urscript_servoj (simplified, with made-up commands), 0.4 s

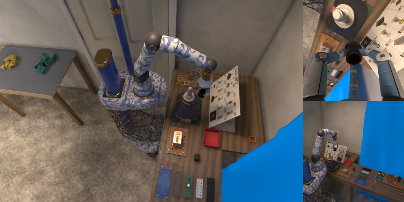R joints 26 16 20 105 -6 60 -3, 474 -65 332, 0 0 -100, 100 -2 0, 29, tips 0 -23 146, 20 12 146, -18 11 146. Torso joints 589. Base. Camera 317 -803 1366, -14 52 -84, 99 13 -8
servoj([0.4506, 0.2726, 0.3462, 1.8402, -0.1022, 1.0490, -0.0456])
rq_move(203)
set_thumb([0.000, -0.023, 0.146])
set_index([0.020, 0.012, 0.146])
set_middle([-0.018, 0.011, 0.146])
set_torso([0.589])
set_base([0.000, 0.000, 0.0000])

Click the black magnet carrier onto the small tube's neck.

servoj([0.4490, 0.2735, 0.3462, 1.8393, -0.1040, 1.0495, -0.0433])
rq_move(230)
set_thumb([0.001, 0.005, 0.130])
set_index([-0.016, -0.008, 0.120])
set_middle([0.013, -0.010, 0.121])
set_base([-0.017, -0.003, -0.0738])
